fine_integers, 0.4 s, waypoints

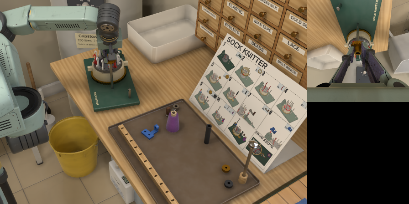R 598 263 193, 14 43 -89, -95 31 0, 19. Base. Camera 195 -811 1016, 35 64 -68, 88 -47 2
59847,26317,19300,-16033,22186,3818,1861,0,0,0

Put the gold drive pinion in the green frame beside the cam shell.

59844,26314,17053,-15920,22249,3784,0,-71,-7,0
